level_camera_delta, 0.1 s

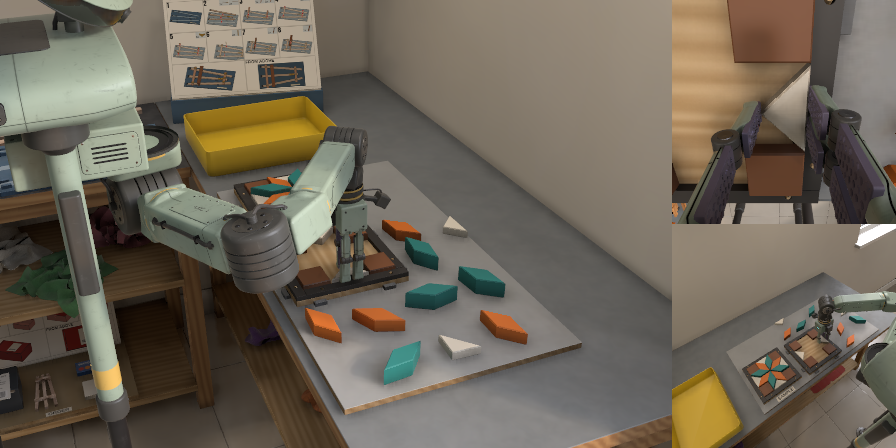R 8 832 1315, 0 100 0, 36 0 -93, 37. Base. Camera 886, -1 49 87, 100 1 0

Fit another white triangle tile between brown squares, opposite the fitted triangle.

R500501500500500500510 B500500500
